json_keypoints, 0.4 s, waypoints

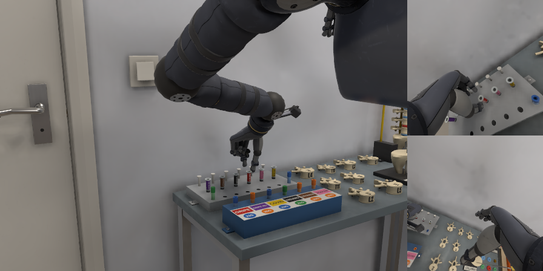R 529 -205 438, 0 0 -100, 100 0 0, 96, tips 15 -12 123, 21 106 124, 4 106 125, -13 107 122, -28 104 102. L 599 31 59, 6 1 -100, -98 -17 -6, 16, tips 15 -25 125, 15 -68 125, 7 -44 74, -10 -40 66, -21 -39 60. Camera -328 466 367, 93 -30 -21, -31 -95 -2
{"right": {"points": [529.5, -205.4, 557.7, 471.5, -205.4, 437.7, 587.5, -205.4, 437.6], "thumb": [14.9, -12.0, 123.1], "index": [21.1, 105.6, 124.2], "middle": [3.9, 106.3, 125.3], "ring": [-12.6, 106.7, 121.6], "little": [-28.1, 104.4, 102.2]}, "left": {"points": [592.6, 30.3, 178.5, 581.8, 28.3, 57.7, 617.1, 34.3, 59.8], "thumb": [14.7, -25.3, 124.6], "index": [15.4, -68.4, 125.2], "middle": [6.6, -43.8, 74.3], "ring": [-10.1, -40.1, 66.0], "little": [-21.3, -38.8, 59.8]}}

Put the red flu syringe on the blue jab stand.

{"right": {"points": [530.1, -205.2, 558.0, 472.1, -205.1, 438.0, 588.1, -205.1, 437.9]}, "left": {"points": [592.4, 30.0, 159.0, 581.4, 27.9, 38.2, 617.2, 34.0, 40.3], "thumb": [14.9, -24.7, 124.6], "index": [15.4, -68.5, 125.2], "ring": [-10.2, -40.0, 65.9], "little": [-20.9, -38.7, 59.9]}}
